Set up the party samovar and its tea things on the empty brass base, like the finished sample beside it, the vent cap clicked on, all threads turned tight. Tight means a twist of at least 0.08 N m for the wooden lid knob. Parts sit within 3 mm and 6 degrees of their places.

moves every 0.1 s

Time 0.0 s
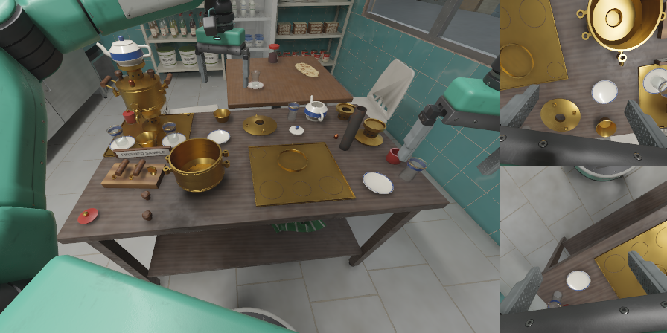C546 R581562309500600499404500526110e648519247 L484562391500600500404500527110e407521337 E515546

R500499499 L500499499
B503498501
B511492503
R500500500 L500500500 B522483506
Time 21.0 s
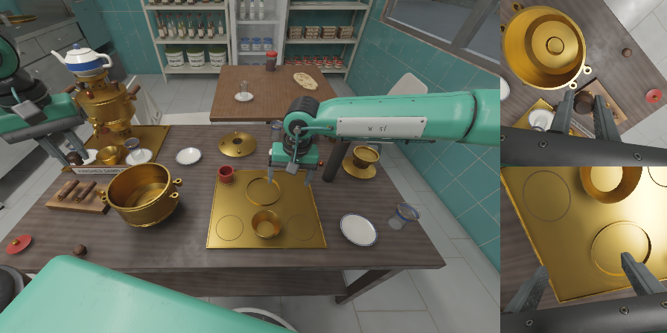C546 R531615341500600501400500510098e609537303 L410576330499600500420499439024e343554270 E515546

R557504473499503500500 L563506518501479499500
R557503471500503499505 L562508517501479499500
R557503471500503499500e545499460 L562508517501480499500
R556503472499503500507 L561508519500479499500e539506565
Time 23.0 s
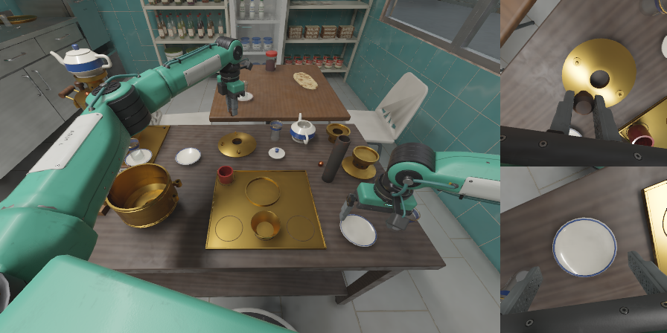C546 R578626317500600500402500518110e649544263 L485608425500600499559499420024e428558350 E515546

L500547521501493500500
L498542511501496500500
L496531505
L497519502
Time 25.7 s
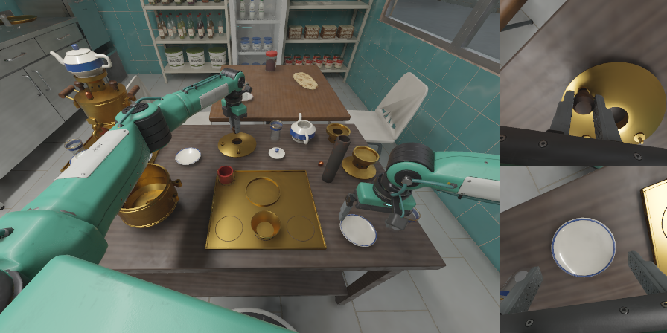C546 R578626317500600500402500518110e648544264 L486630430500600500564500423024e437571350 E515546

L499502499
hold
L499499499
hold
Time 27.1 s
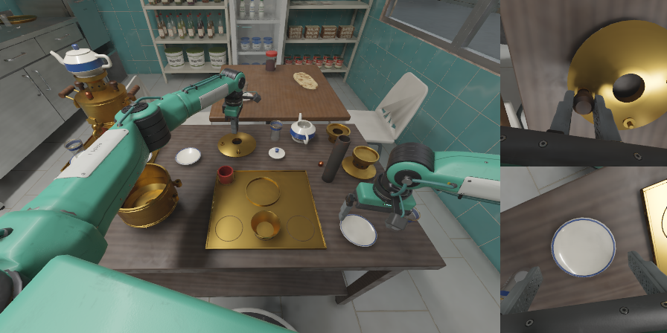C546 R578626317500600500402500518110e648544264 L486630430499600500470500405024e436570350 E515546

L500499499499557501500
L500499498499556501500e506497500
L500499498499556501500
L499499498498556501500
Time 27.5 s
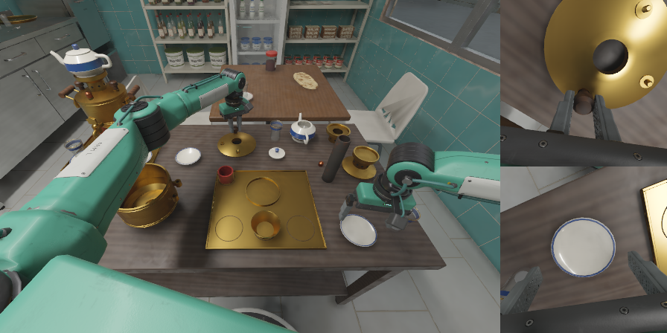C546 R578626317500600500402500518110e649544264 L486630430499600501408500461024e436569350 E515546

L499499498498556501500
L499499498499556501500
L499499498499556501500e504497499
L500499499499557501500
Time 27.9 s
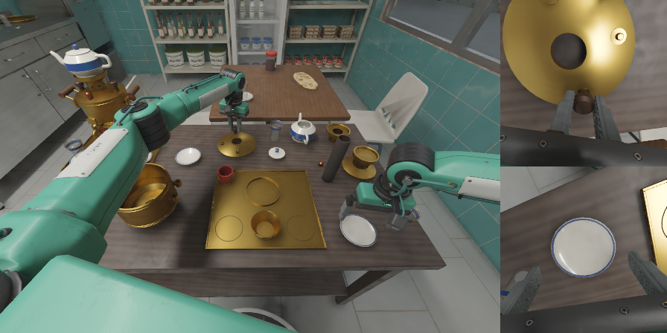C546 R578626317500600500402500518110e649544264 L486630430499600501410499544024e436569350 E515546

L500499499499557501500
L500499499500557501500
L499499498500556500500e501498500
L499499498499556500500
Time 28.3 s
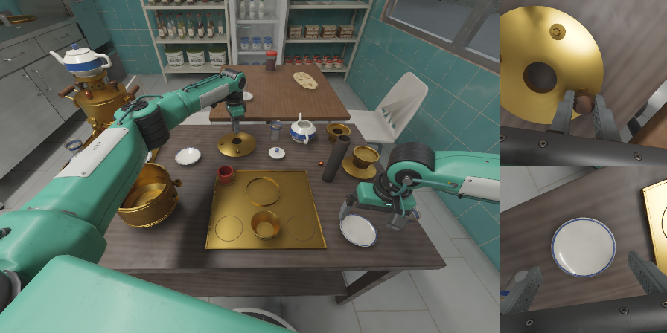C546 R578626317500600500402500518110e649544263 L486630430499600501474499597024e436569350 E515546

L499499499499557501500
L500499499499557500500
L500499498499557500500
L499499498499556500500e504498500
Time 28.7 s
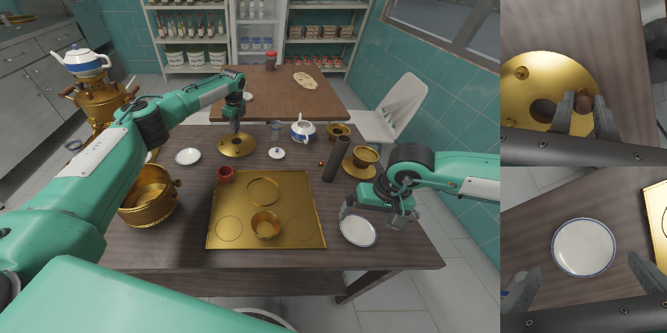C546 R578626317500600500402500518110e648544264 L486630430499600501557499582024e436569350 E515546

L499499498499556500500
L499499498499557500500
L499499498499557501500
L499499498499553501513e508500500
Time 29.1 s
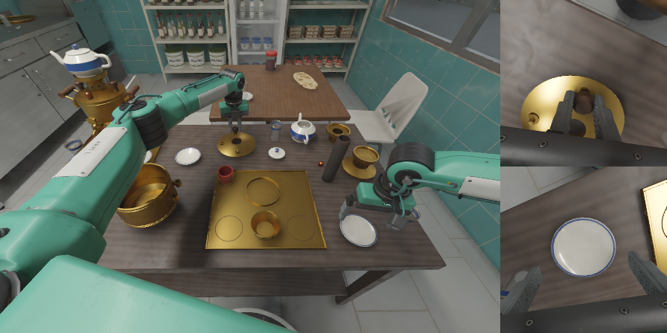C546 R578626317500600500402500518110e649544263 L486630430500600501599500511024e435569350 E515546

L499499499499533500500
L500499499500511500500
hold
hold
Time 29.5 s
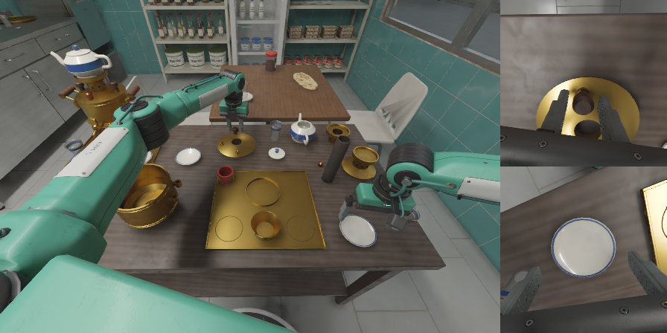C546 R578627317500600500402500518110e648544264 L486631430500600500598500482037e436569350 E515546

hold
L499499499500496500500
L499499499500476500500
L500499498501455500500e504501501
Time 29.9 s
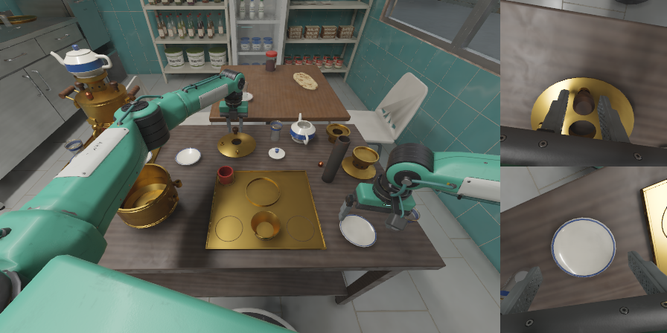C546 R578627317500600500402500518110e648544264 L486631430500600500600500507037e436569350 E515546

L500499498501445500500
L499498499501444500500
L499499499500444500500e506500499
L499499499500444499500
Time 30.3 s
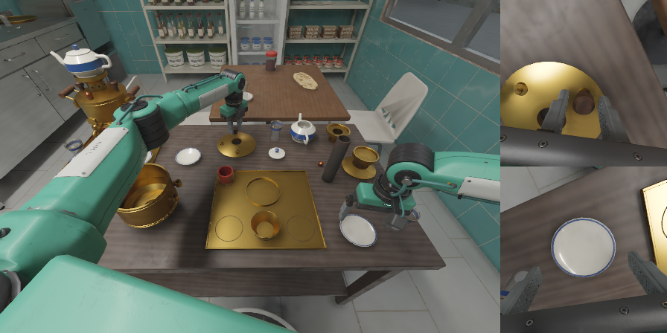C546 R578626317500600500402500518110e649544264 L486631430500600501560500580037e436569350 E515546

L499499499501443500500
L499499498501444500500e504500501
L500499498501444500500
L499498499501443500500
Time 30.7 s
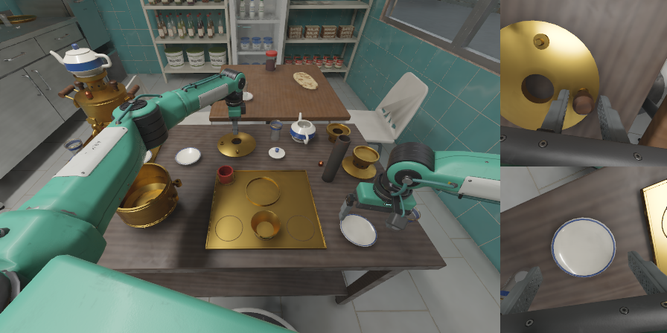C546 R578626317500600500402500518110e649544264 L486630430499600501479498598037e436568350 E515546

L500499499500444499500
L500499499500443499500e507501499
L499500499501444500500
L499499499501444500500
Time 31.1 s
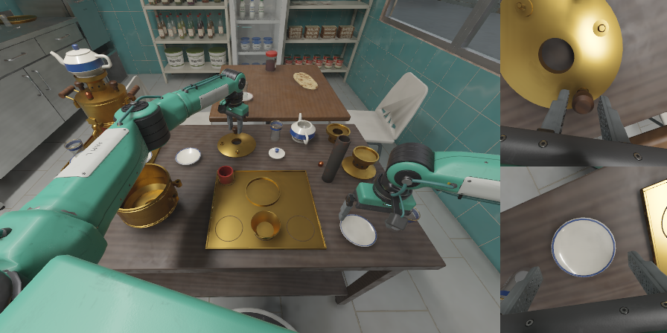C546 R578626317500600500402500518110e648544264 L486631430499600501412498548037e436569350 E515546

L500499498500443499500e506501500
L500498498501444499500
L499498499501445500500
L499500499500444500500
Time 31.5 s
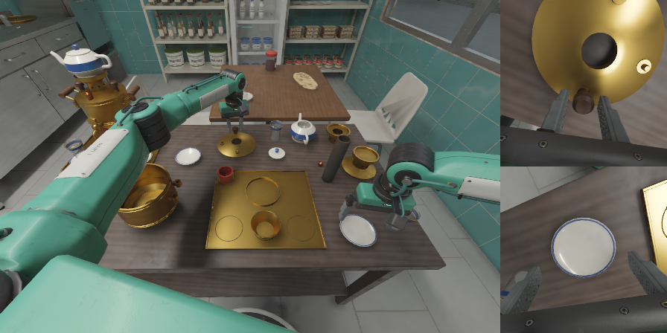C546 R578626317500600500402500518110e649544264 L486631430499600501406499465037e436570350 E515546

L500499499501443499500e505500501
L500499498501443500500
L499498498501444500500
L499499498501444499500
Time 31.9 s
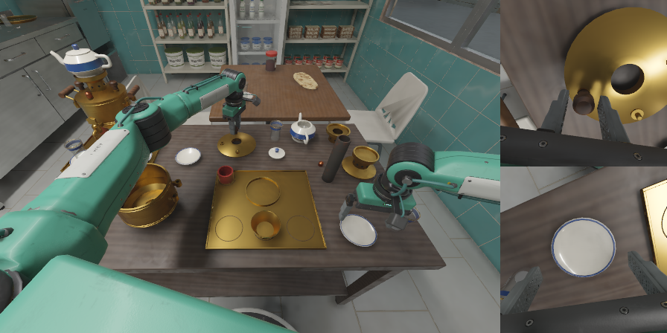C546 R578626317500600500402500518110e648544264 L486630430499600501465500406037e437570350 E515546

L499499499501444499500e503500500
L499499499501443500500
L500498499501444500500
L500499498501448499475
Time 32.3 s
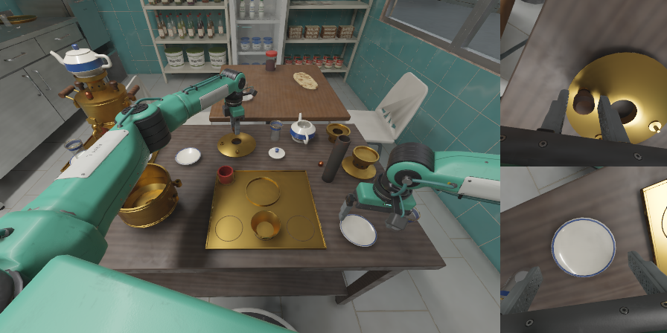C546 R578626317500600500402500518110e648544264 L486630430499600501548501412036e436571350 E515546

L499499499500467500500
L499499499500489500500
hold
L500499499500500500500
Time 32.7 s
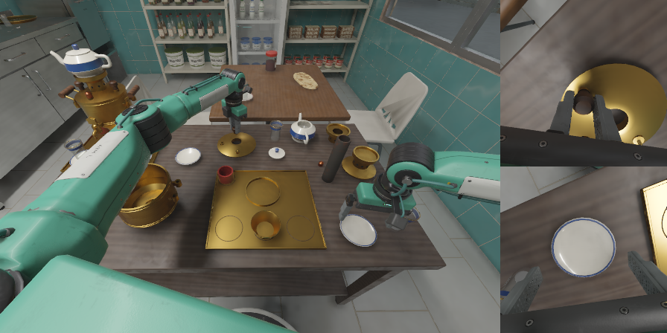C546 R578626317500600500402500518110e649544264 L486630430499600500564501423024e436571350 E515546

hold
hold
hold
L499500498500524500500e503499500
L499500498500548500500
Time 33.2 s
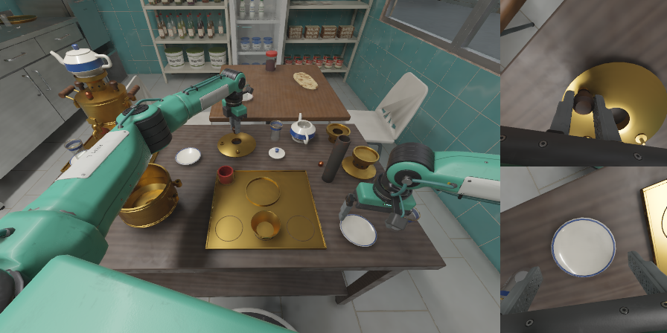C546 R578626317500600500402500518110e648544264 L486631430499600501552501415024e436571350 E515546

L499500498499556500500
L499500499499556500500e507499501
L499500499499556500500
L499500499499556501500
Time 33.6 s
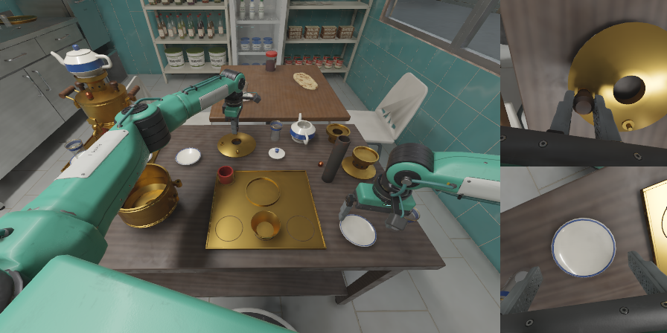C546 R578626317500600500402500518110e648544264 L486631430500600501470501405024e436571350 E515546

L499500499499557501500e506497500
L499500498499557501500
L499499498499556501500
L499499498499556501500
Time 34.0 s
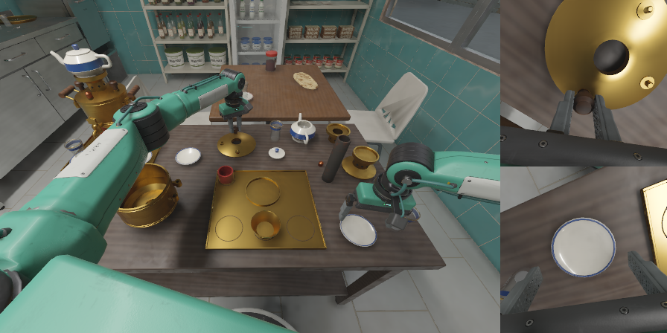C546 R578626317500600500402500518110e648544264 L486630430500600501408500461024e436570350 E515546

L499499498499556501500
L499499498499557501500e509499502
L500499499499557501500
L500499499499557501500
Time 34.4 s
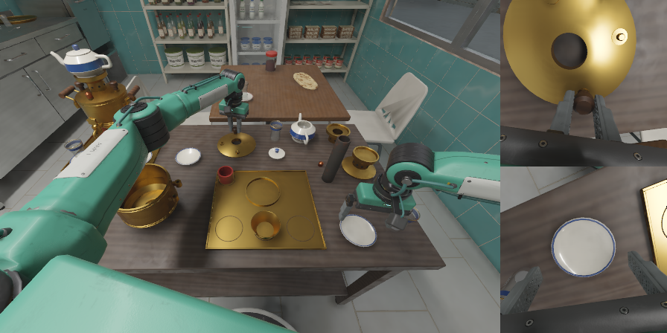C546 R578626317500600500402500518110e649544264 L486631430500600501410500544024e436570350 E515546

L500499498500556501500e505497501
L499499498500556501500
L499499499500556501500
L499499499500556501500
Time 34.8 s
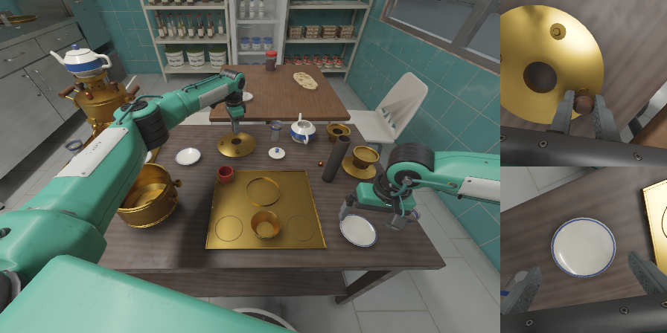C546 R578626317500600500402500518110e648544264 L486631430500600501474499597024e436569350 E515546

L499499499499557501500
L499499499499557500500e507499500
L500499498499556500500
L499499498499556501500
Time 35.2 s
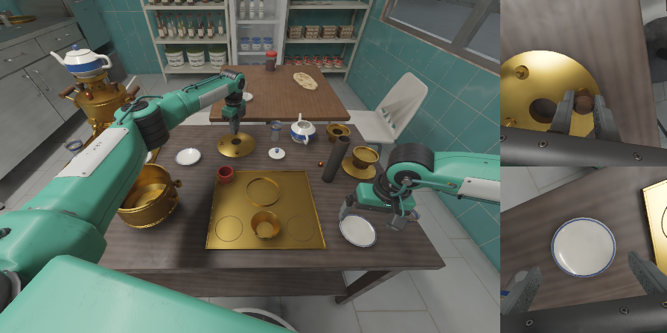C546 R578627317500600500402500518110e648544264 L486631430500600501557499582024e436569350 E515546

L499499498499556501500e506499500
L499499498499557500500
L499499498499557501500
L499499498499552501514
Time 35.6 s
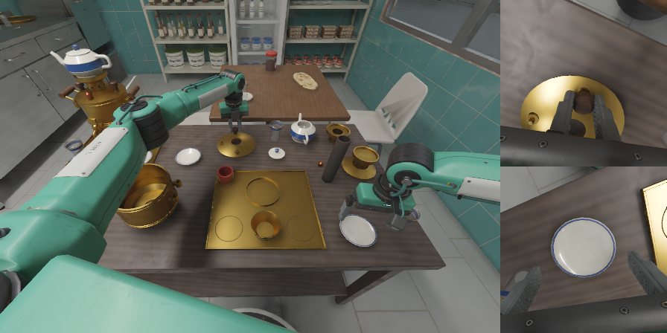C546 R578626317500600500402500518110e648544264 L486631430500600501599500511024e436569350 E515546

L500499499500532501500
L500499499500511500500
hold
hold
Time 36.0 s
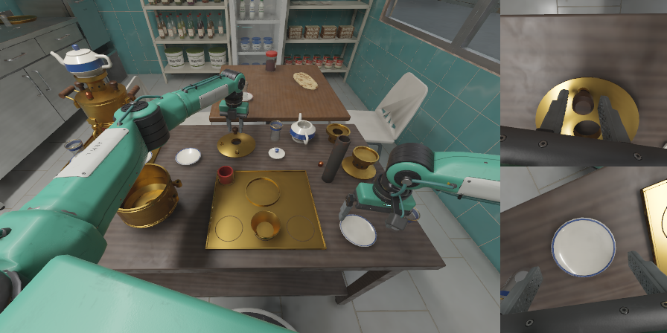C546 R578626317500600500402500518110e648544264 L486631430500600501598500482038e436569350 E515546

hold
L499499499500496500500
L499499499500476500500e507499501
L499499498501455500500
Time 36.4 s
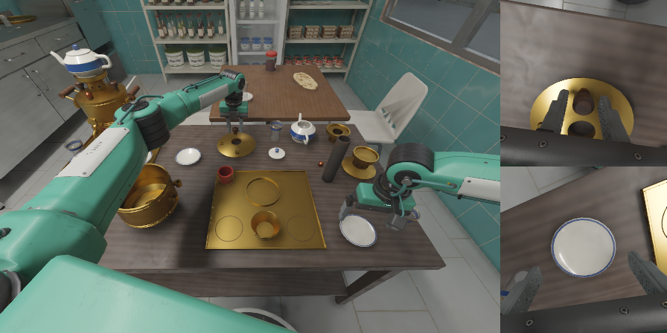C546 R578626317500600500402500518110e648544264 L486631430500600500600500507038e436569350 E515546

L500499499501445500500
L499499499500444500500e508501500
L500499498500444500500
L500498498501443500500
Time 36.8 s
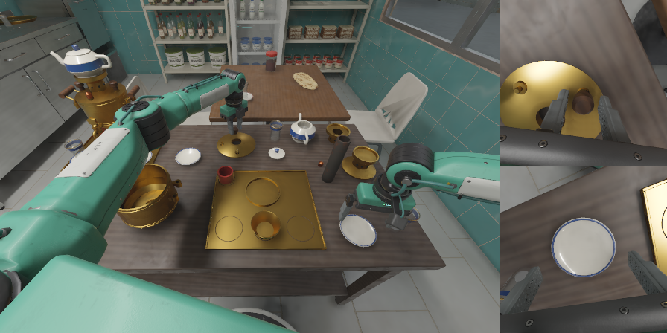C546 R578626317500600500402500518110e648544264 L486631430499600500560500580038e436569350 E515546

L499499499501444500500e505501500
L499499499501444500500
L500499499501444500500
L499499498501444499500e504500501
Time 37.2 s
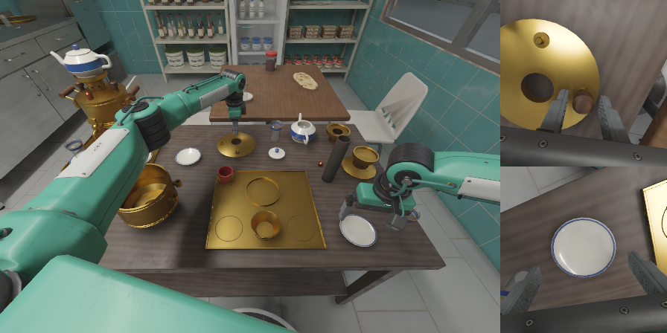C546 R578626317500600500402500518110e648544264 L486631430499600501480499598038e436570350 E515546

L499499498501443499500
L499498499501443499500
L500500499500444500500
L500499499500444500500e508499501
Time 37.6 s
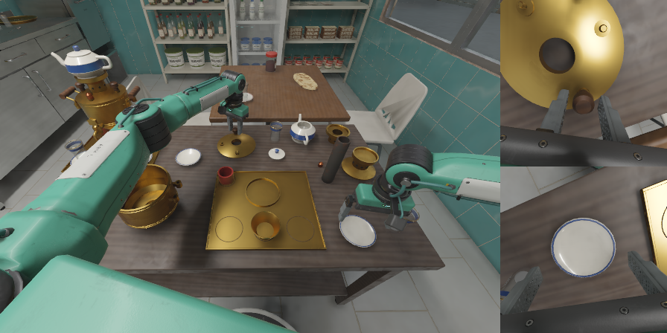C546 R578627317500600500402500518110e648544264 L486632430499600500412499548038e437571350 E515546

L500499498500443500500
L499498499501444499500
L499499498501444499500
L499499499501443500500e505500500
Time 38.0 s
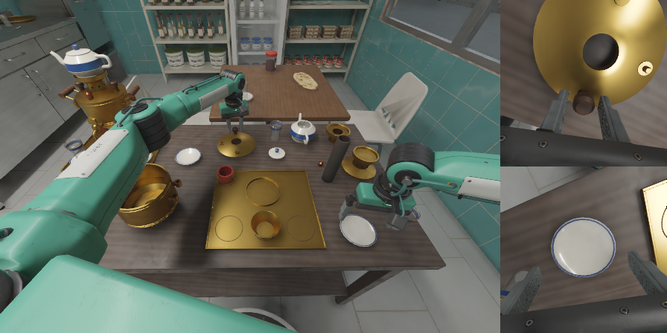C546 R578626317500600500402500518110e649544264 L486631430500600501406500465038e436570350 E515546

L500499499501444500500
L500498499501444500500
L499499498500443499500
L499499498501444499500e503500501
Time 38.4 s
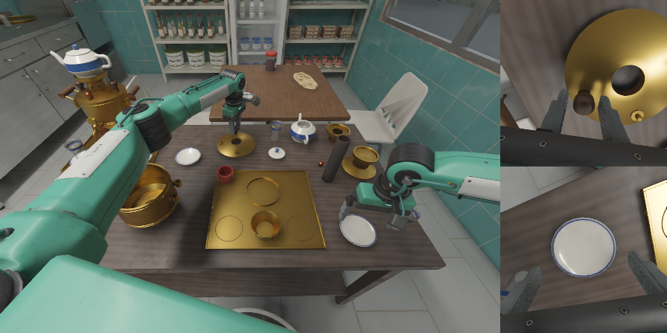C546 R578626317500600500402500518110e648544264 L486631430500600500466500406038e437571350 E515546

L499499499501444500500
L499498499501444500500
L500499498501444500500
L499499499501448499474
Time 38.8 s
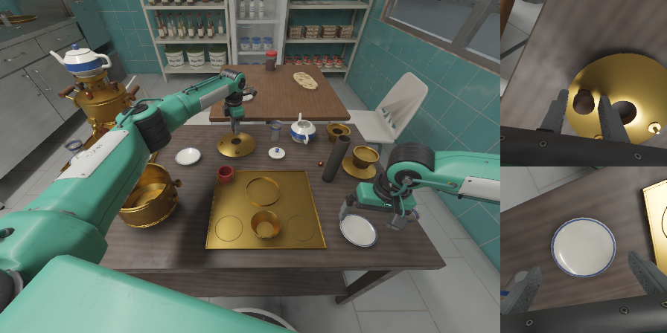C546 R578626317500600500402500518110e648544264 L486630430499600501547501412038e436571350 E515546

L500499499500467499500e506499500
L499500499500488500500
hold
hold
hold
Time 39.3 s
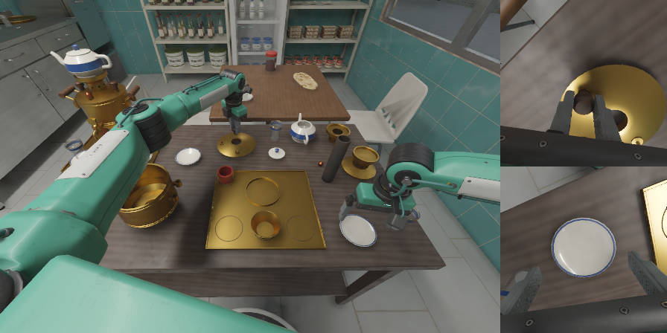C546 R578626317500600500402500518110e648544264 L486631430500600501564501423024e436571350 E515546

L499499498500524500500
L499499498500548500500
L500499499499556500500
L500499499499557501500e508498500
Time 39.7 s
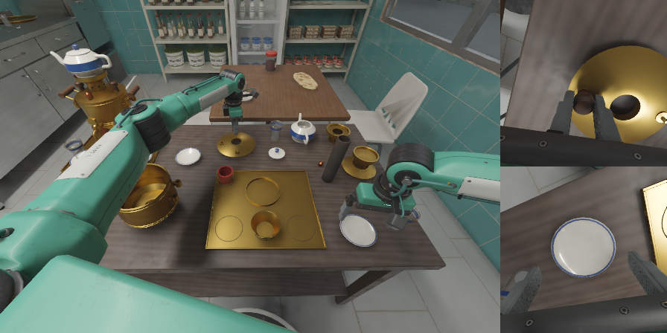C546 R578626317500600500402500518110e649544264 L486631430500600501512501401024e436571350 E515546

L500499498500557501500
L499499498499556500500
L499499498499556500500e506498501
L499499499499556501500
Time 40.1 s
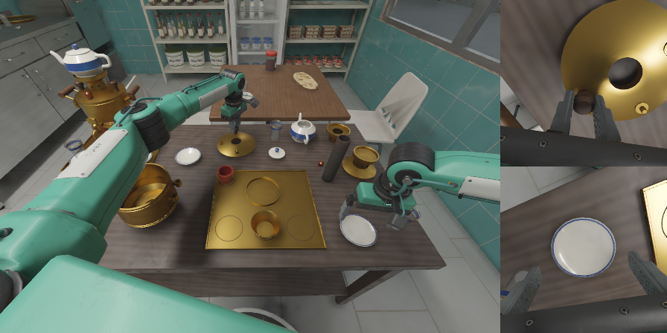C546 R578626317500600500402500518110e648544264 L486631430500600501432501426024e436570350 E515546

L499499499499556501500
L499499498499557501500
L499499498499556501500e507498501
L499499498499556501500
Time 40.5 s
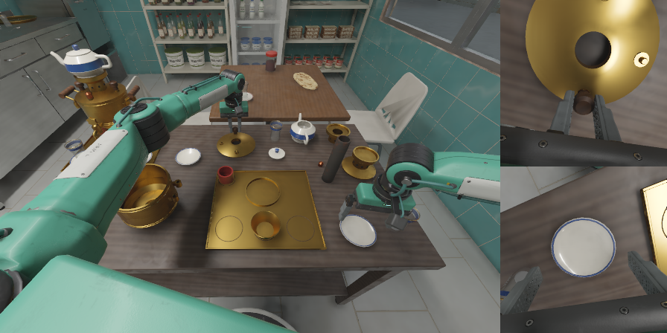C546 R578626317500600500402500518110e649544264 L486631430500600501400500502024e436570350 E515546

L499499498499557501500
L500499499500556501500
L500499499500557501500e507498501
L500499499500556501500
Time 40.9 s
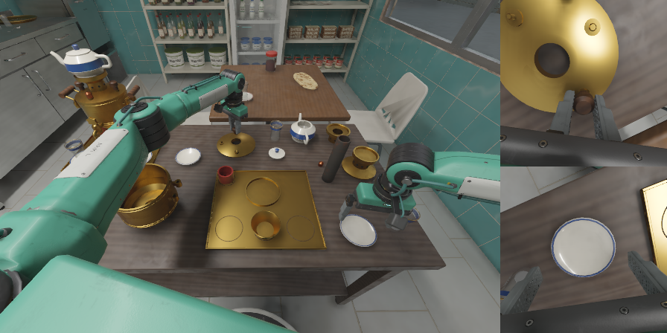C546 R578626317500600500402500518110e649544264 L486631430500600501436500577024e436569350 E515546

L499499498500557501500
L499499498500557501500
L499499499500557501500e507499501
L499499499499556501500
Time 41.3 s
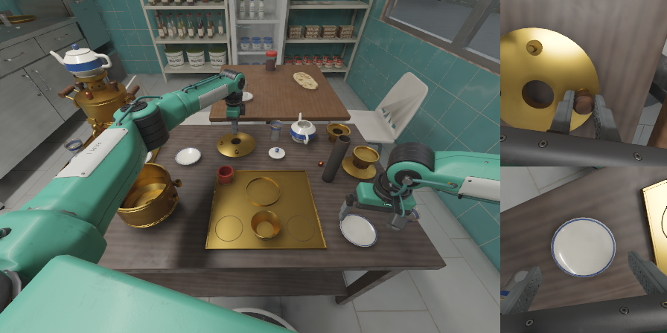C546 R578626317500600500402500518110e649544264 L486631430500600501517499599024e436569350 E515546

L499499499499557501500
L500499498499557501500
L500499498499556500500e505497500
L499499498499554500500
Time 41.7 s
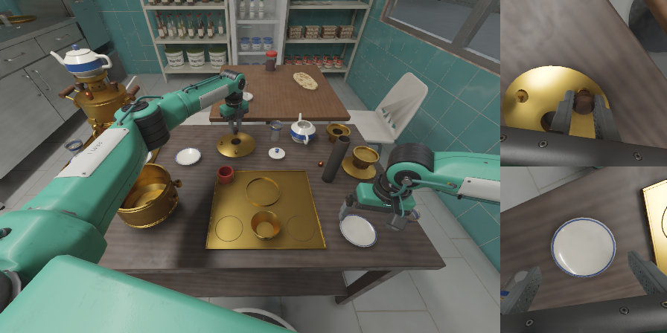C546 R578626317500600500402500518110e649544264 L486631430500600501586500551024e436569350 E515546

L499499498500541501500
L499499498500527501500
L499499499499520501500
L499499499499518501500
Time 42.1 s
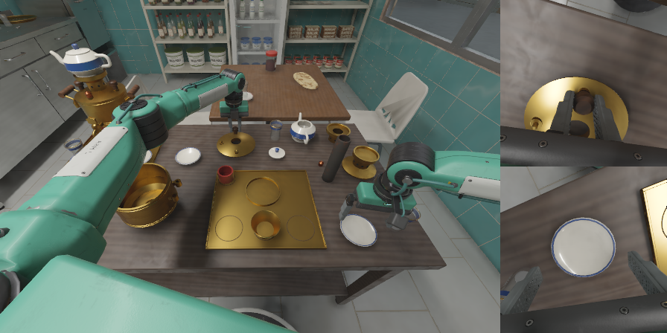C546 R578626317500600500402500518110e649544264 L486631430500600501600500505024e436568350 E515546

L499499498500518500500
L499499498500517500513
L499499498500511501500
L500499499
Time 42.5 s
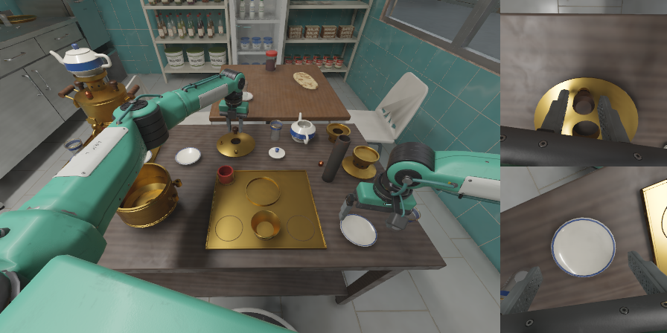C546 R578626317500600500402500518110e649544264 L486631430499600501598501482037e436569350 E515546

hold
L500499499500496500500
L499499499500477499500
L499499498501457499500e503499501
